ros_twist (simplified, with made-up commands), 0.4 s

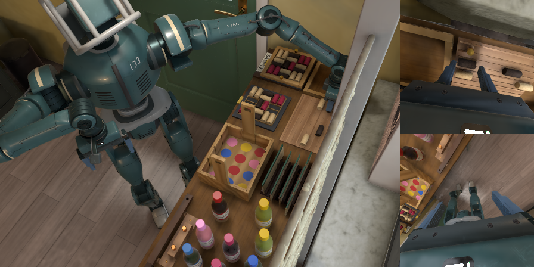R 333 -115 352, 0 0 -100, 0 -100 0, 110. L 314 707 49, -2 1 -100, 59 -81 -2, 51. Base. Camera 968 6 1221, -55 13 -82, 42 90 -13

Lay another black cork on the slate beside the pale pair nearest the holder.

right_twist: {linear: {x: 0.000, y: 0.000, z: 0.000}, angular: {x: 0.00, y: 0.00, z: 0.00}}
right_gripper: {position: 0.110}
left_twist: {linear: {x: -0.004, y: 0.001, z: -0.014}, angular: {x: 0.00, y: 0.00, z: 0.04}}
left_gripper: {position: 0.051}
cmd_vel: {linear: {x: 0.000, y: 0.000}, angular: {z: 0.000}}
